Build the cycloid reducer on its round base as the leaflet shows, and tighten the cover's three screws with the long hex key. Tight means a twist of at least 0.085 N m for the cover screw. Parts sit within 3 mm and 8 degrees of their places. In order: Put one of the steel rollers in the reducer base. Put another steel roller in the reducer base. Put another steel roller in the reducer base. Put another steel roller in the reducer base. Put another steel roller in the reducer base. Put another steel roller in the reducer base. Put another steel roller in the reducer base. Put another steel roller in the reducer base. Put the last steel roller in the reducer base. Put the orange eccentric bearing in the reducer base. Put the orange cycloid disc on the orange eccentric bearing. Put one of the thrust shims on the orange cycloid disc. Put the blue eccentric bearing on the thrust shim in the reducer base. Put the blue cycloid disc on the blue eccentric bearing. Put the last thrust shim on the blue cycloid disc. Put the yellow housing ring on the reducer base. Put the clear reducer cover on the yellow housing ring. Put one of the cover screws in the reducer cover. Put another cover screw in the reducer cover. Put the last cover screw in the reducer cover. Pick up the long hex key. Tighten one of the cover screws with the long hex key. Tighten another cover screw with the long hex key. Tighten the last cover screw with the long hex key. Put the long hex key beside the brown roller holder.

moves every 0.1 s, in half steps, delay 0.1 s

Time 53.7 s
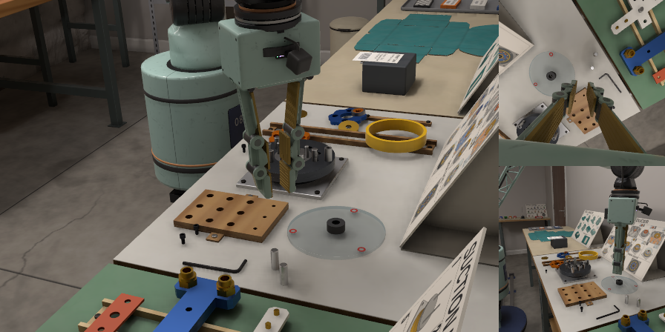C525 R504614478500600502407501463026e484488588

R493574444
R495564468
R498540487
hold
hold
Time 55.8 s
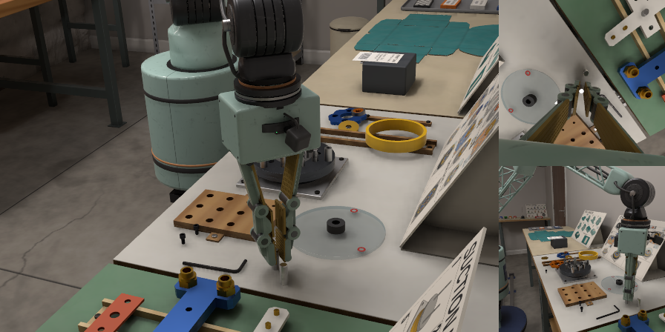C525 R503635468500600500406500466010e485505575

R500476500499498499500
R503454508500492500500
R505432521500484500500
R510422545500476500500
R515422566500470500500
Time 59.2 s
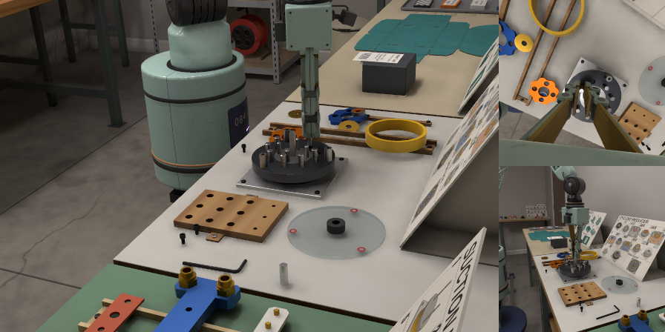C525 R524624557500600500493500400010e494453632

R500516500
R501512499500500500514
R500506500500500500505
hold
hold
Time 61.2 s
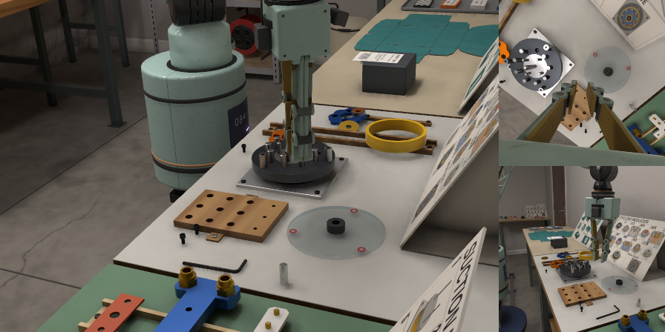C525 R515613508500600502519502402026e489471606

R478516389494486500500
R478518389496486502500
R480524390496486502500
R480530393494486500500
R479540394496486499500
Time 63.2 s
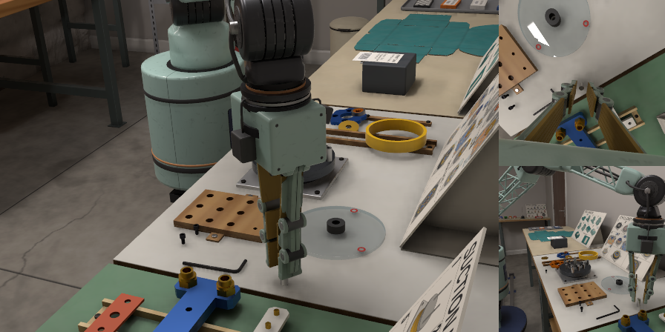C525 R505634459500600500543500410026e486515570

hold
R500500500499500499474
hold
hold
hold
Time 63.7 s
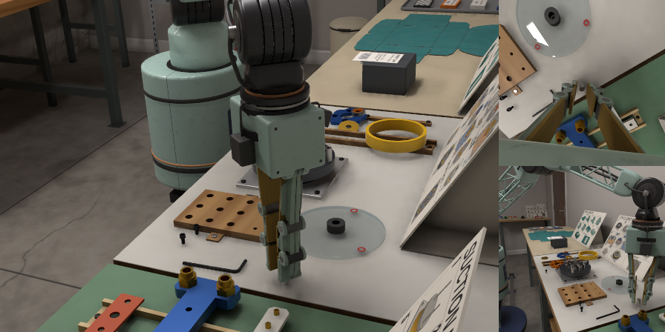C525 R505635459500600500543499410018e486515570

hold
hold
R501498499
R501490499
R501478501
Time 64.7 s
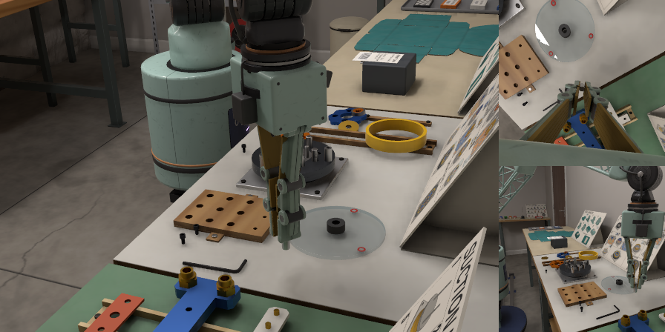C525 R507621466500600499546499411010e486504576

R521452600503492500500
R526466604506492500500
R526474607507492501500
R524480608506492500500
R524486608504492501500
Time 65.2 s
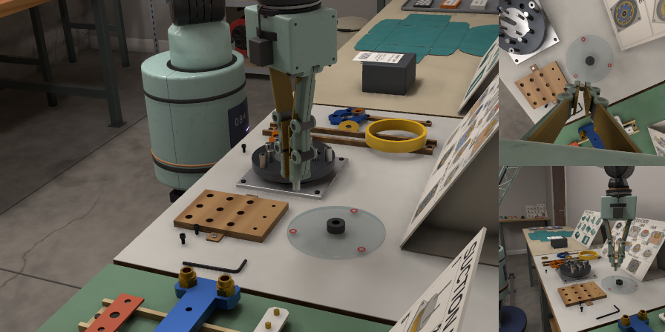C525 R513611491500600498552498415010e488480596

R524490608504492501500
R526496610506492500500
R526500610506492500500
R526506610506492500500
R526512610506492500500
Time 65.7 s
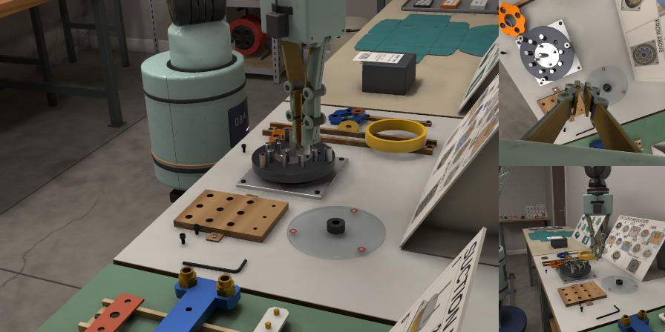C525 R519610520500600497558498419010e490463615

R524520608506492500500
R524530603506492500500
R523540596504492501500
R516550570503492500500
R511550544503492500500
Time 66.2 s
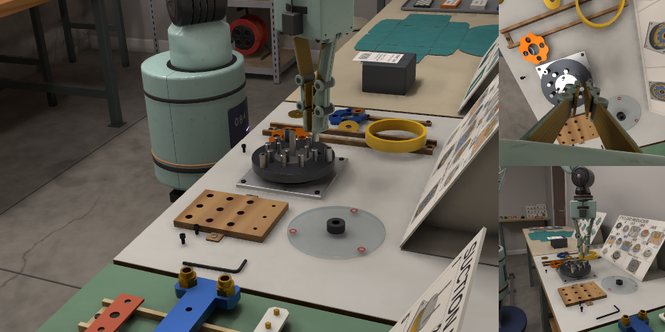C525 R526617546499600498564499423010e493455629

R505534518
R502516507
hold
hold
hold
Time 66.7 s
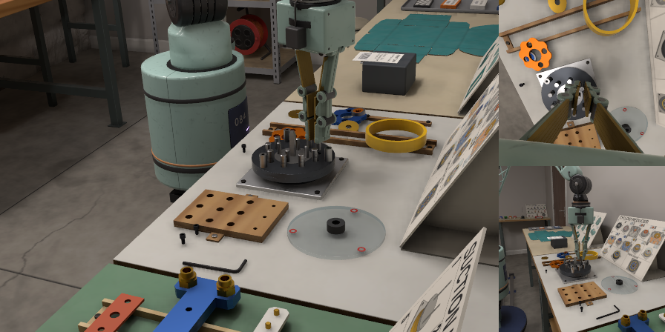C525 R526623550500600500566500425010e495456628

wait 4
R500504500
R499510499
R499518499
R500520500501500499500
R500516500
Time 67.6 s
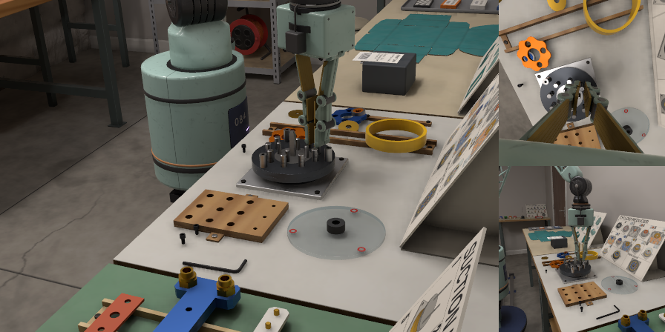C525 R526626549500600500566500425010e496457627

R500510500500500500514
R500504500500500500506
hold
hold
hold
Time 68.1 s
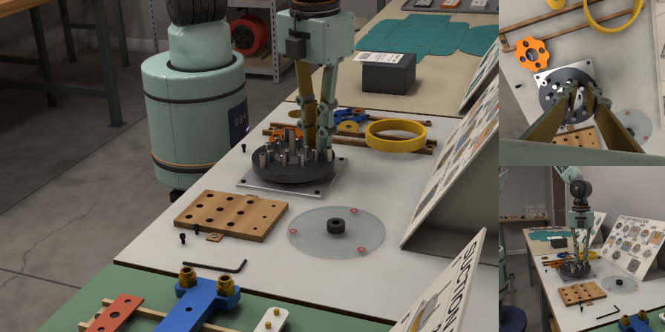C525 R526628549500600500566500425017e496458625

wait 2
R500492500
R500482500
R500472500
R503468506500500500532
R514472532500496497500
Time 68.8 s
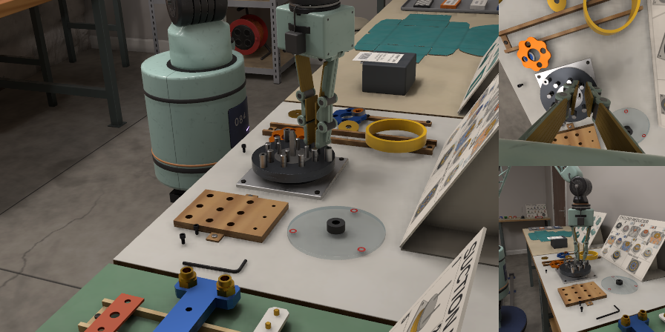C525 R526624549500600500566500425017e495457627

R527480561500492494500
R538496585498490493500
R542508595500492494500
R544518599501492496500
R542520598503492494500
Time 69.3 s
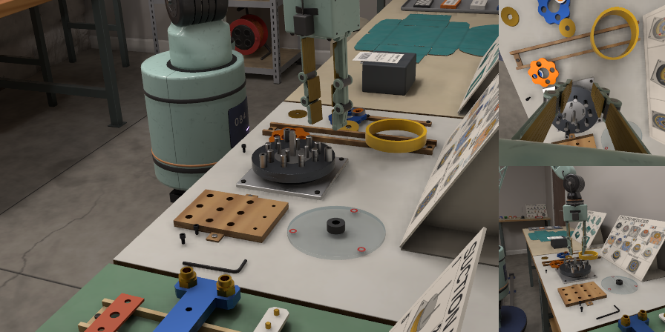C525 R534621565504600498570496429049e496450639

R542520598503494494500
R542520598503494494500
R544522596503494494500
R544522596503494494500
R542522598504494496500
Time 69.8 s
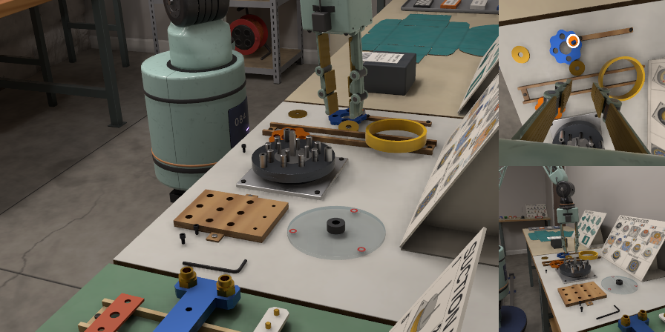C525 R545627590507600498574493433049e502446650

R542522595503494497500
R535518580
R527512561
R514504532
R506502511
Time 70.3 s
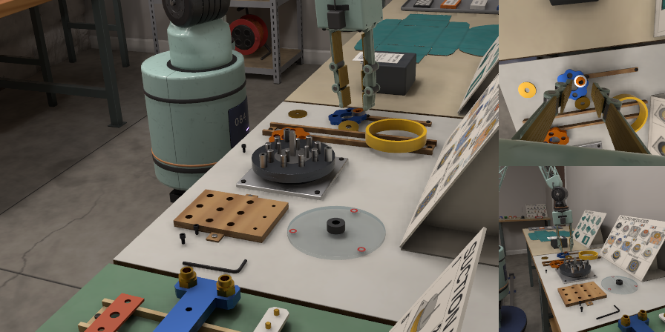C525 R554631611508600497576492436049e509445658

hold
hold
R500510500504498498500
R500520500504496498500
R500524500
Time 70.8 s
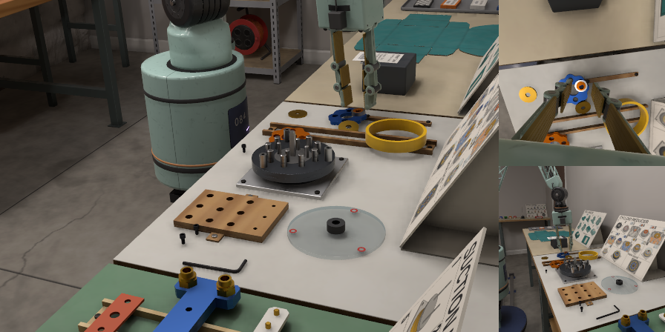C525 R555632613509600499576492436049e509445658

R500516500501500499460
R500508500500500500460
R500504500500500500460
R500500500500500500460
R500500500500500500464
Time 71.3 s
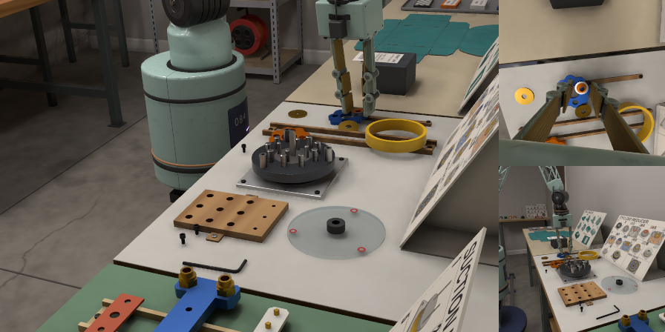C525 R555636613510600501577493437036e511447654

R500500500
R500498500
R500490500
R499478499500504500500
R496460493503524500500
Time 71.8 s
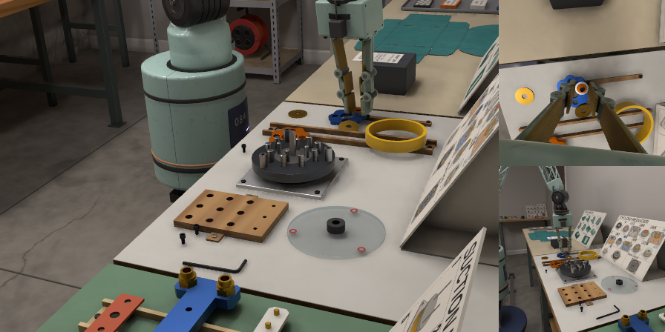C525 R555635613510600501577493437031e511447655

R490444485506548500500
R481440471507566501500
R475446457509576503500
R469456449509580503500
R466464443507582504500
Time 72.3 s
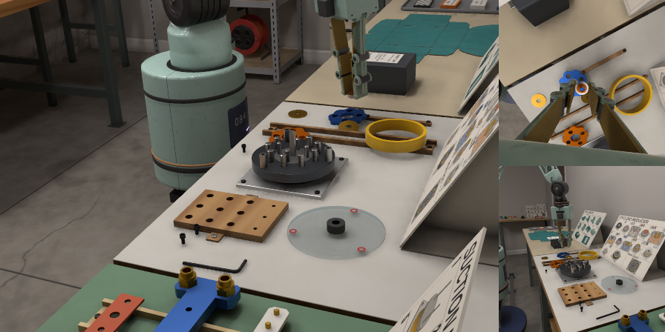C525 R552622607510599501543496410031e501442661

R463472440506582505500
R463476437506582505500
R461480436506582505500
R460484435504582504500
R460488432503582506500
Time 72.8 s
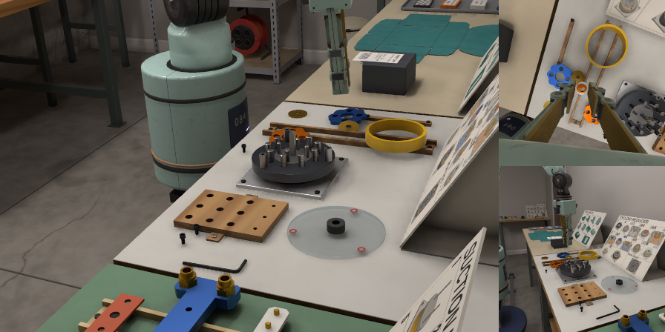C525 R542614592509600502471504404031e494441657

R459490433503580506500
R460492435503582506500
R460494435503582506500
R460496435503582506500
R461500433503580506500
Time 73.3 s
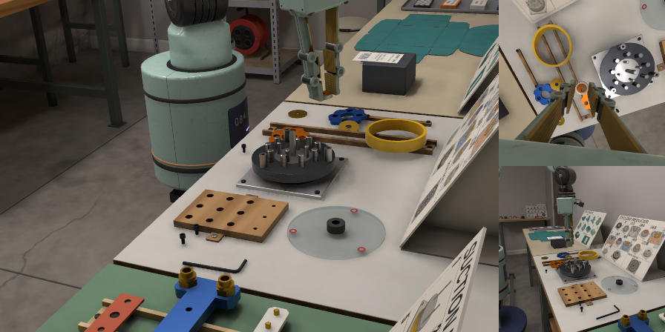C525 R532611576507600501414507450031e490443650

R460502435502582507500
R461502436500582506500
R464504439500582506500
R464506442500580506500
R469510446500582506500
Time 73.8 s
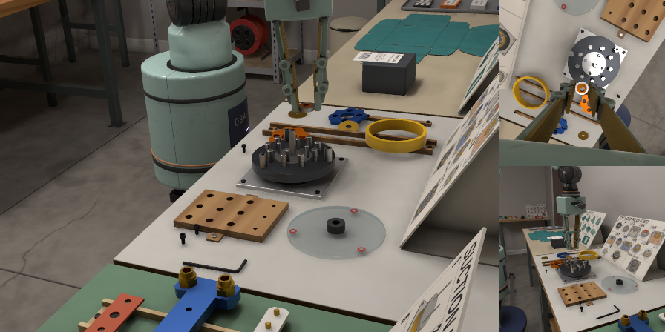C525 R521611559504600501402504521031e488447640

R470514453497580506500
R478516462497576506500
R484516474499566504500
R493514487499540504500
R496508496499514501500
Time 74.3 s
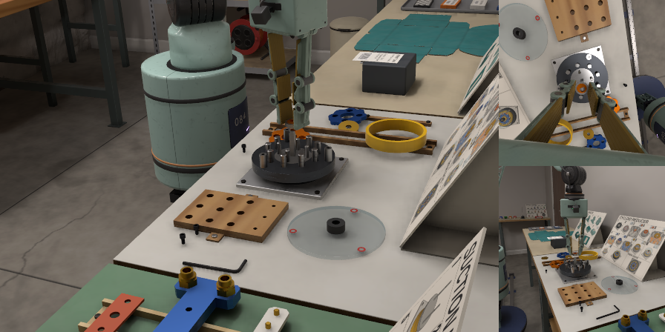C525 R515615548501600501438500578031e487452632

hold
R500500500
hold
hold
hold
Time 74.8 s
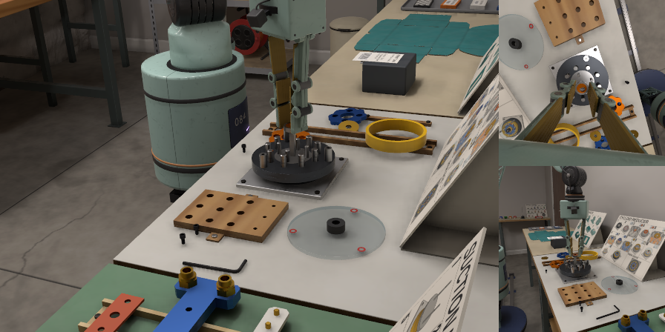C525 R514615548500600500443500582031e487452631

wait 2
R500504500500502500500
R499508501
R499514501
R499518501
R500522500
R500524500
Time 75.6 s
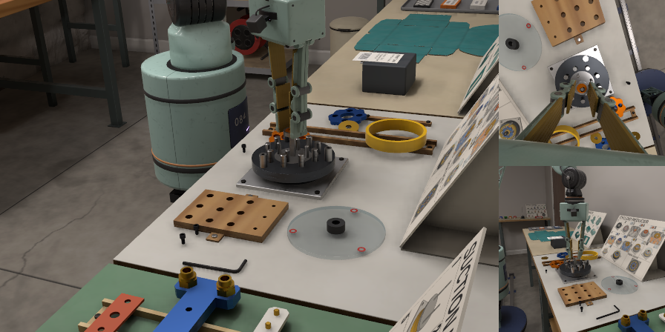C525 R514619548500600500444500583031e488453630

R500524500
R500520500
R500512500
R500506500500500500514
R500504500500500500508
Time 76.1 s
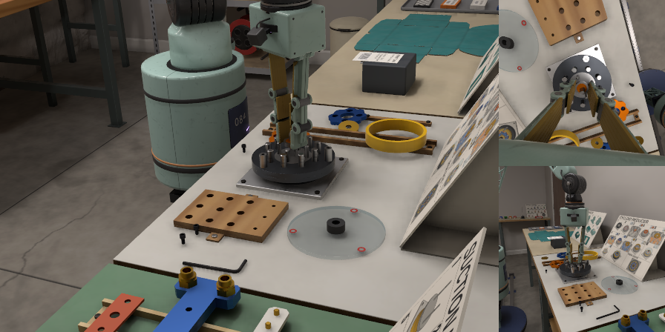C525 R514623548500600500444500583031e489455627

hold
hold
hold
hold
R500494500
R501484501500500500540
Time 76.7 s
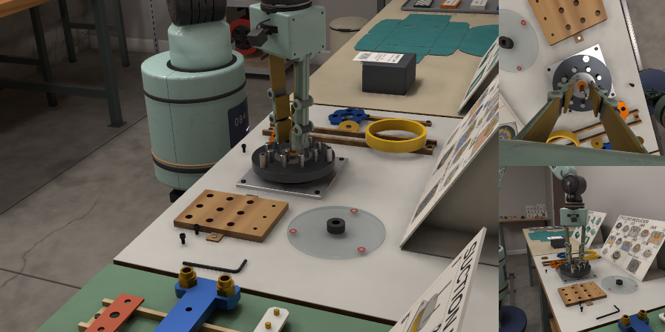C525 R514624548500600500444500583039e489455626

R502460507500494500540
R500438517501486499540
R500424544503474497540
R499430571506462497540
R501460598506454497540
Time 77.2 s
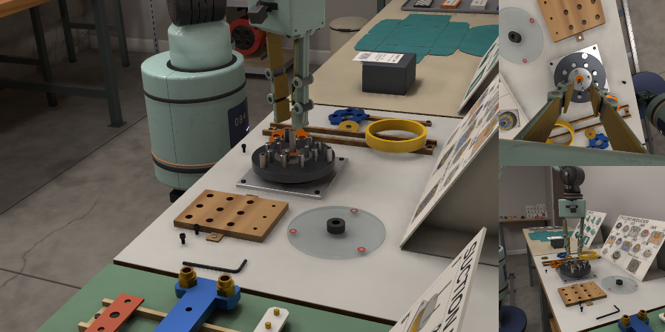C525 R514612552501600501436500577041e486450635

R502494609507452496540
R502536606508454497533
R500562591508458497500
R501590569508466497500
R500600550507474498500
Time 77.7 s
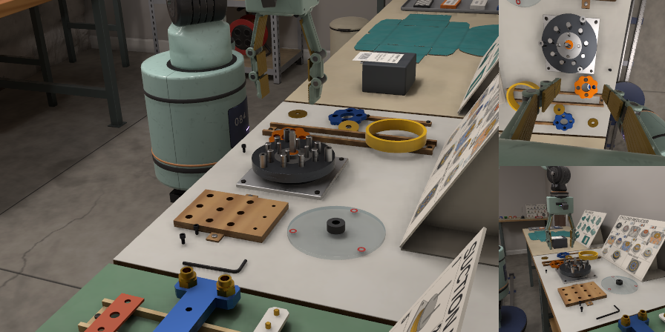C525 R515613577503600504411501546100e485443649

R501592528504482498500
R500572514503490497500
R499538507501496499500
R500514500
R500498500
